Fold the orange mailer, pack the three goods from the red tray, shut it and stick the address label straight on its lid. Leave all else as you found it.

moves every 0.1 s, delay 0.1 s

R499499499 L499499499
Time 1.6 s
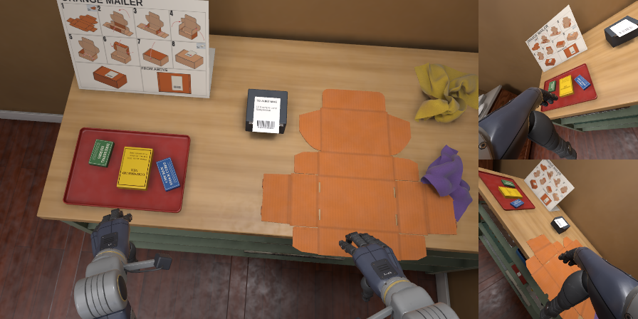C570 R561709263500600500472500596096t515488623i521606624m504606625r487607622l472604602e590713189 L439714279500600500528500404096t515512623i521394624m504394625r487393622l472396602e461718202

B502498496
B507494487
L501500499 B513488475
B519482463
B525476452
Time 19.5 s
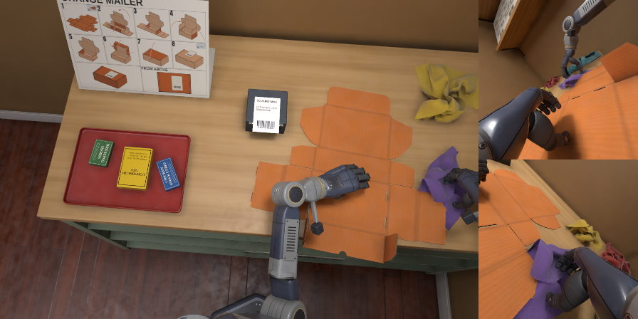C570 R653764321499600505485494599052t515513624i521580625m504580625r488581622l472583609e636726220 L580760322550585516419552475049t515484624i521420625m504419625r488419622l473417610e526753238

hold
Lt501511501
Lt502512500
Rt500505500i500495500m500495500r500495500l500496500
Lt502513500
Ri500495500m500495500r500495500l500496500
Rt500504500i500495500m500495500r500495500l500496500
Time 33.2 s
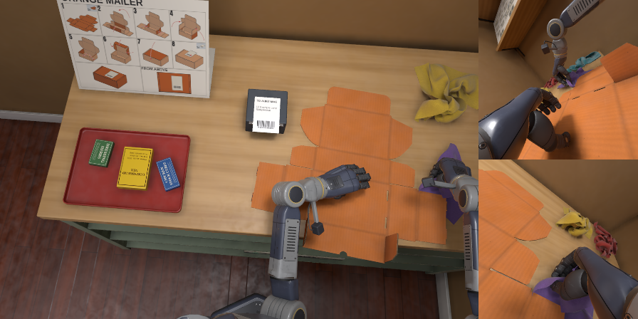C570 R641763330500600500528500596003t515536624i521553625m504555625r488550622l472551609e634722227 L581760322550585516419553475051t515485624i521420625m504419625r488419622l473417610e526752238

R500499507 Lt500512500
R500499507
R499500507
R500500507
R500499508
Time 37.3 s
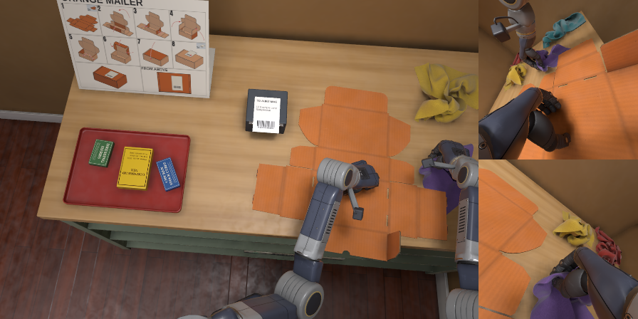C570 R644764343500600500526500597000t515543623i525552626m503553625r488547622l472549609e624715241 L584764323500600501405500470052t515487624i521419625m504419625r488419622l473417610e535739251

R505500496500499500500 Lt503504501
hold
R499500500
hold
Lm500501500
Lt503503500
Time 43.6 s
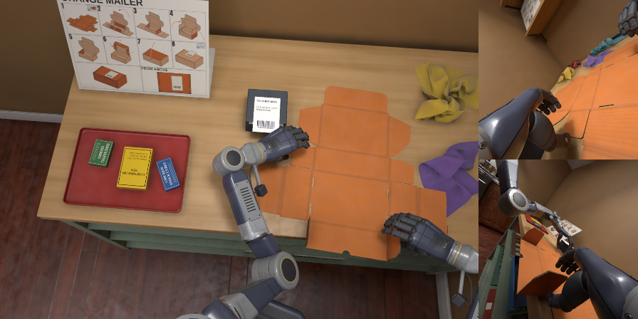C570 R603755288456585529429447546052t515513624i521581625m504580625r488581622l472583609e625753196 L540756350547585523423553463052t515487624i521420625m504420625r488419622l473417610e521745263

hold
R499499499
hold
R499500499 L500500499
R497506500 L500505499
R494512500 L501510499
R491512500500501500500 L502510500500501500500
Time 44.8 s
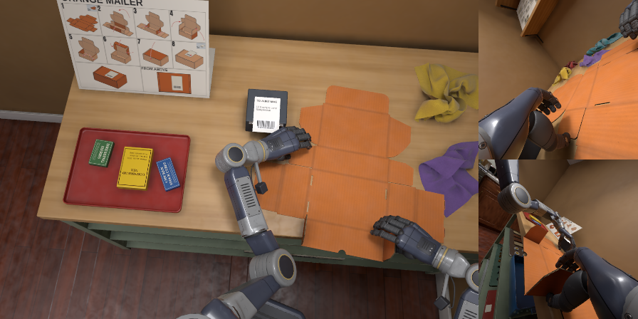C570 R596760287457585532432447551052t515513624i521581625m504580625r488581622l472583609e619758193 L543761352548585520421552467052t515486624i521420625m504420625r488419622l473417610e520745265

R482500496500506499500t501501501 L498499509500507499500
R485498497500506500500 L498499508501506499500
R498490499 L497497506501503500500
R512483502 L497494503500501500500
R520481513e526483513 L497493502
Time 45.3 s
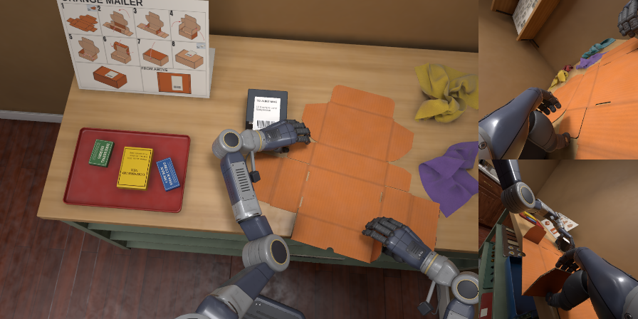C570 R592757286461585535437447557052t515513625i521581625m504580625r488581622l472583609e612762189 L542760356550585516419553475052t515486624i521420625m504420625r488419622l473417610e516741273

R523482525e530477522 L497494502
R524483533e528474529
R524486537e523474532
R525492539e517474533
R526499539501501500500e512475534
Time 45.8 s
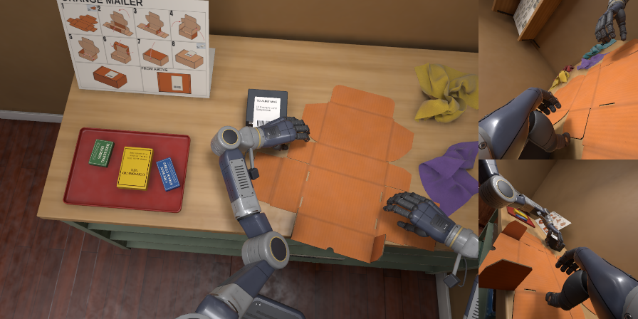C570 R605749303460585535436447556051t515514625i521581625m504580625r488581622l472583609e627749202 L541758357551585515419553475052t515486624i521420625m504420625r488419622l473417610e515740275

R526503539e507475536 L499499499
R526506539e503473538
R524506536e501470539
R522506533
R516504524
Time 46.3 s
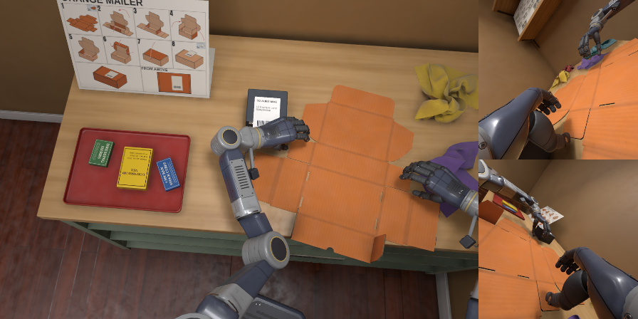C570 R620751325460585535437447556051t515514625i521581625m504580625r488581622l472583609e630734222 L541758357551585515419553475052t515486624i521420625m504420625r488419622l473417610e515740275

R506501510
R501500500
hold
L499499499
hold
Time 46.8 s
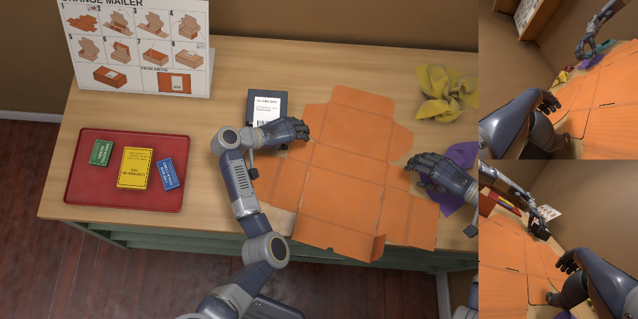C570 R623752329460585536437447557051t515514625i521581625m504580625r488581622l472583609e629727230 L541758357551585515419553475052t515486624i521420625m504420625r488419622l473417610e515740275

hold
L499499500
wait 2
R500511500500499500500 L499499499500499500500
R501521502 L499501498
R500520502500499500500 L500506498500499500500
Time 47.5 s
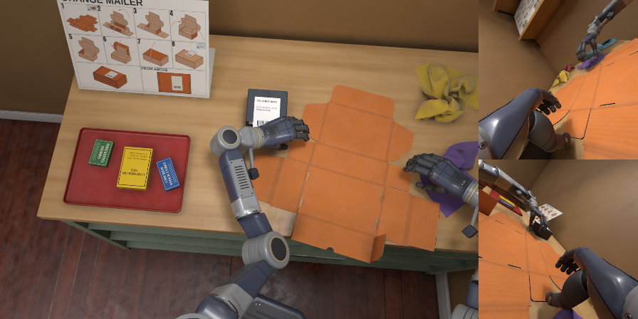C570 R623756330460585535437447556051t515514625i521581625m504580625r488581622l472583609e628727231 L541758357550585516419553474052t515486624i521420625m504420625r488419622l473417610e515740275

R498514500 L500510498
R498507499 L500507498
R498502498
R495501500t499498499 L504501498
R491501501t500497499 L508500497
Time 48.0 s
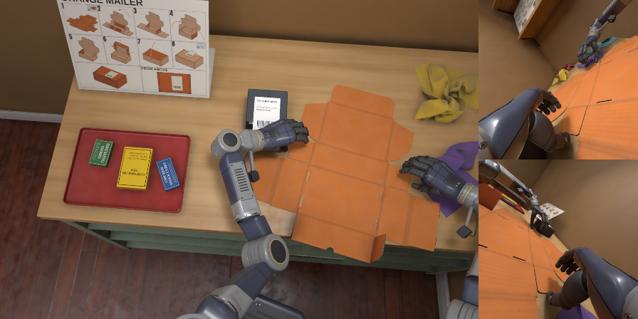C570 R623761330460585535436447556050t515515625i521581625m504580625r488581622l472583609e626727234 L541761357550585516419553474051t514485624i521420625m504420625r488419622l473417610e515741274

R489500502 L509500496t501502500e506498497
R490499501t500497500 L508499497
R493495500t502500501 L506495498t503500501
R496491500 L503490498t505498501
R496484500t504505501 L503484498t506495501
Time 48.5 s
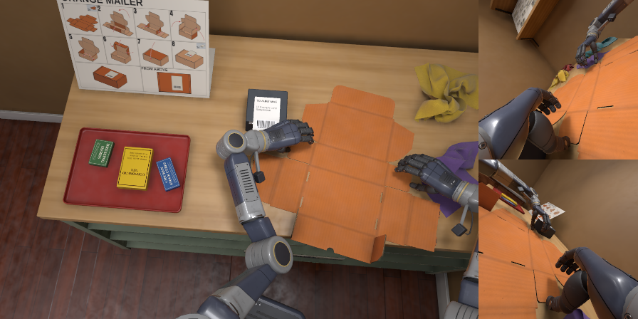C570 R620759331461585535436448556058t512507624i521581625m504580625r488581622l472583609e626729233 L544759356550585516419552474057t512492624i521420625m504420625r488419622l473417610e518740272

R494479500t504507500 L505481497t506493500
R491479501t504509500 L508480496t506492500
R488480502t505511500 L510480495t506490500
R484481503t505512500 L514482494t506489500
R482483504t506513500e501497502 L517484494t507489500
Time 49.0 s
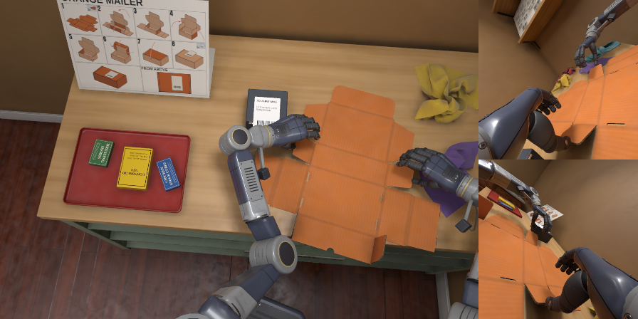C570 R617749332461585535436448556058t513507624i521581625m504580625r488581622l472583609e627728232 L547749355550585517419552474057t513491624i521420625m504420625r488419622l473417610e520738273

R479487505t506514500 L520487493t507489500
R481492505t506512500 L518491494t507490499
R498498500 L500498500
R518503494 L481503506t502499500e494497509
R524512491t500498500 L474512507t498504501
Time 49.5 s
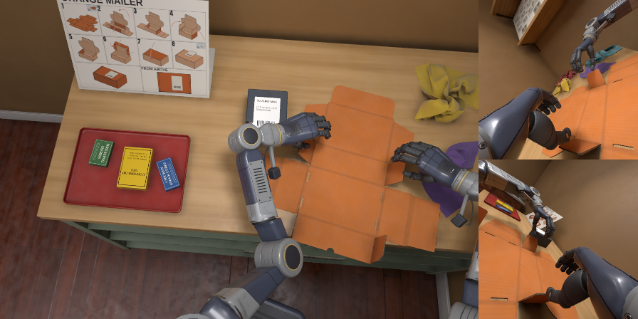C570 R613744334460585535436447556044t519521624i521581625m504580625r488581622l472583609e627727232 L551744354550585516419552474045t520480624i521419625m504420625r488419622l473417610e523736271

R522520491t497493500 L476520505t496506501
R516525493t497493500 L481526504t496505500
R509525496t497494500 L488526503t497503500
R501522498 L496522500
R494517500 L504517497t499501500
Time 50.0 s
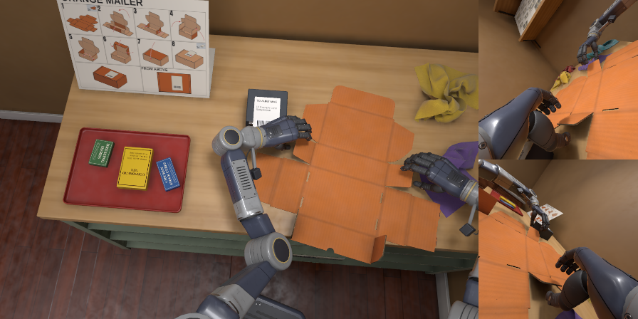C570 R622757331460585535436447556051t516514624i521581625m504580625r488581622l472583609e627727233 L542757357550585516419553474051t515486624i521419625m504420625r488419622l473417610e517739274

R485508503 L513508495
R479498505 L519499493
R479489504 L519489493
R482484503e501499499 L517483493e512493496
R483482504 L516482494
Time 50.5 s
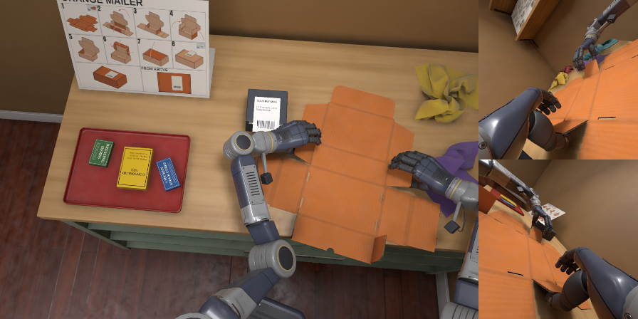C570 R614757333460585535436447556052t515513624i521581625m504580625r488581622l472583609e625731232 L550757354550585516419553474052t515487624i521419625m504420625r488419622l473417610e519741270

R482483504 L517484493
R478487505 L520488493
R476492506 L521492493t501499500
R476498506t501502500 L522498492
R476503506t501503500 L522503492
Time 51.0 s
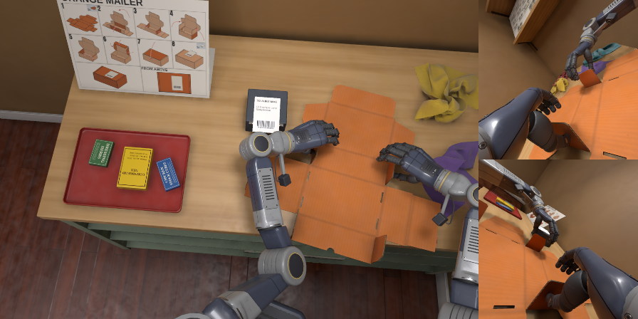C570 R603751336460585535436447556054t514511624i521581625m504580625r488581622l472583609e624731233 L561751351550585516419553474053t514488624i521419625m504420625r488419622l473417610e525739267

R478508505 L520509492t502498500
R481512504501500501500t501504500 L517513493501500498500t502497500
R485516502504500504500 L512516494502500494500e502506490
R491517501507500507500 L507517495503500491500t502498500
R496511499505500506500t501501500 L503510497502500493500
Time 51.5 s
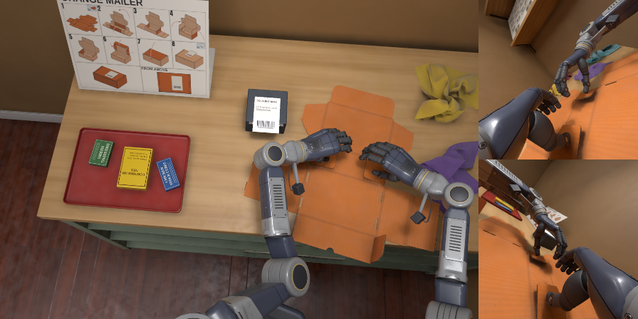C570 R593757339457582538438442554051t515515624i521581625m504580625r488581622l472583609e619736234 L571757347555582518422558475051t515486624i521419625m504420625r488419622l473417610e527741261

R498502499 L499503499
R500493499499500499500t502497501 L499494500500500501500t502503500
R502484499498500498500e508491501 L497484501499500503500t502504500
R504477498498500498500t501497501e511487502 L495476502499500503500t501504500
R503477497498500498500 L494477501499500503500
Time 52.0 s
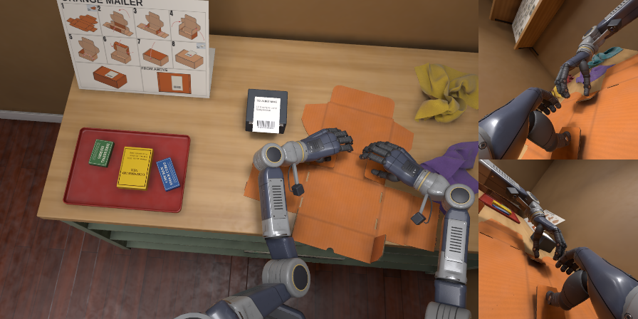C570 R594754339455580539439441553051t516515625i521581625m504580625r488581622l472583609e619737233 L571754348556581518423559475051t516486624i521419625m504420625r488419622l473417610e528741260

R502485498499500498500t500498500 L496485500t499502501
Rt500500499 Lt499500500
Rt499500499 Lt499499500
hold
Rt499501500 Lt499499500
hold
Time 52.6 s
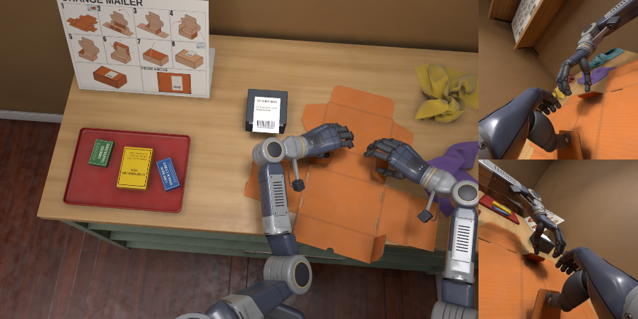C570 R595749339457582538438443554052t515513624i521581625m504580625r488581622l472583609e622734233 L569749348554582517422557475053t515487624i521419625m504420625r488419622l473417610e528739262

L499499498t500499500
L500499498
hold
hold
hold
R511487496500499500500t500491500i500508500m500509500r500509500l501505500 L487487503500506500500t501509500i500492500m500491500r500492500l500495500
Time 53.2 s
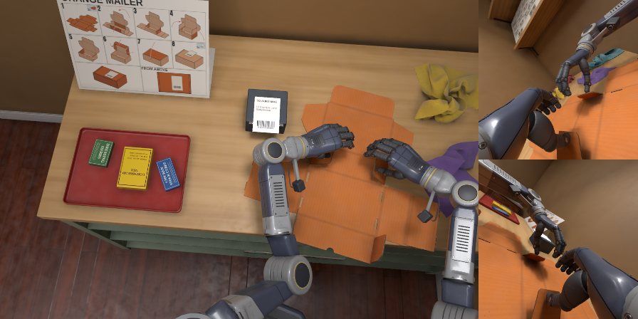C570 R595749339457582538438443554052t515513624i521581625m504580625r488581622l472583609e622734233 L570749348554582517422557475052t515487624i521419625m504420625r488419622l473417610e528739262

R523475492499498499500t501480499i500516500m500517500r500516500l501511498 L475476506500512500500t501520500i500484500m500483500r500484500l500489498
R527473489499498499500t501477499i500523499m500522500r500523500l500516495 L469474506500514501500t500522499i500477499m500478500r500481500l500484495
R526478486500497500500t500484499m500517500 L468478503500514500500t500516498m500483500r500483500l500485493e483478533
R525486479501495501500t500493499l499510495 L466486497500512499500l500491495
R524493472501493502500r500503499 L465494490499510498500l500495497
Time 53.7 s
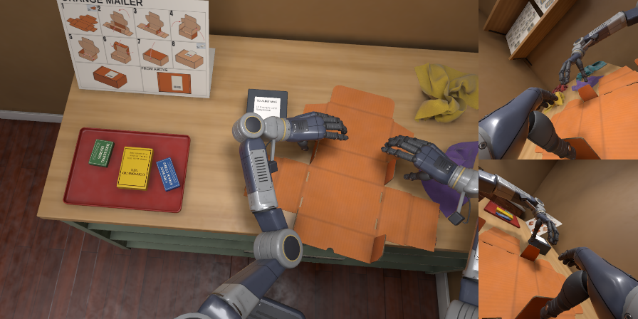C570 R608738333456582536435443551096t515489623i521605624m503604625r488605622l473600605e626727233 L556738349557582505418557493096t515510623i521395624m504395626r487396622l473400604e522731276

R522499468501492503500t500499500 L464499486499509497500l499496498
R521502467502492503500 L463502485500508496500
R519503468502492503500 L464503486500507496500e473516507
R517502470501493503500 L467502487499507497500e455530505
R517502470501493503500 L467503486499507497500e443534502
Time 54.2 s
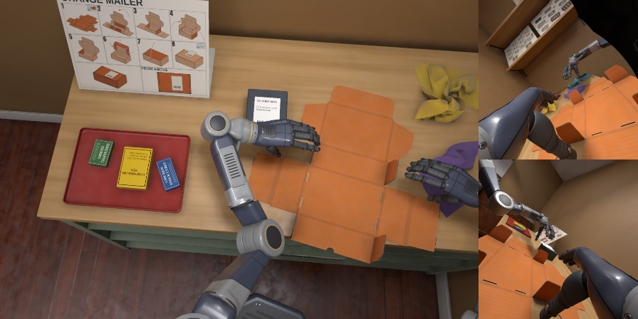C570 R620738316446578531432438539096t515488623i521606624m504606625r488607621l472604603e631727227 L537738342561579496421561506096t515512623i521394624m504394626r488394622l472396602e512734282

R519503468501492503500 L464504484499508496500e439528499
R520505469501492503500 L465506485499508495500e443520497
R518508473501494503500 L470510488499506496500e453513496
R515514480501496502500 L477515492499504498500e465508495
R511521489 L484521497499502499500e476505496
